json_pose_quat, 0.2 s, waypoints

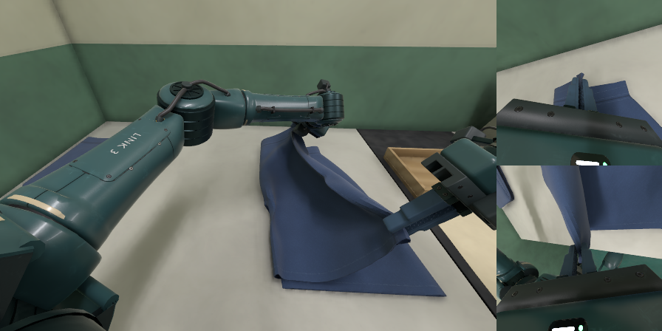R 364 -73 962, -22 54 -81, 30 -76 -58, 10. L 721 165 905, 68 45 -58, 16 -86 -48, 5. Base. Head 26 37. Camera 108 38 1205, 72 35 -60, 43 -90 0
{"right": {"position": [0.364, -0.073, 0.962], "rotation": [0.300, -0.935, -0.179, 0.063], "gripper": 0.010}, "left": {"position": [0.721, 0.165, 0.905], "rotation": [0.261, -0.890, 0.019, -0.374], "gripper": 0.005}, "base": [0.000, 0.000, 0.000], "head": [0.450, 0.648]}

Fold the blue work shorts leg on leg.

{"right": {"position": [0.371, -0.093, 0.938], "rotation": [0.325, -0.927, -0.178, 0.068], "gripper": 0.005}, "left": {"position": [0.725, 0.155, 0.894], "rotation": [0.272, -0.886, 0.032, -0.374], "gripper": 0.003}, "head": [0.448, 0.650]}
